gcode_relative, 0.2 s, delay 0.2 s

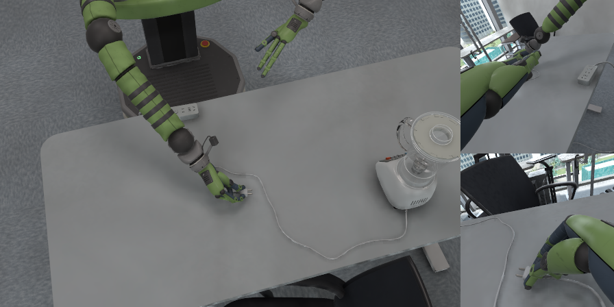R 892 51 775, 13 70 -71, 98 -18 0, 2, tips 17 29 146, 15 57 144, 7 35 71. L 508 270 920, -4 -32 -95, -74 64 -18, 31, tips 63 -122 85, 27 -162 112, 4 -174 119. Camera 1516 -144 2149, -48 12 -87, 26 97 -1

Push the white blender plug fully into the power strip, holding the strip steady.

T1 G91 G1 X-15.9 Y-6.2 Z16.3 A0.2 B5.7 C-5.8 S0.5
T1 M100 (thumb) 0.7 3.6 -0.3
T1 M100 (index) 0.7 -3.6 -1.8
T2 G91 G1 X0.0 Y-0.1 Z0.0 A0.0 B0.0 C0.0 S31.6
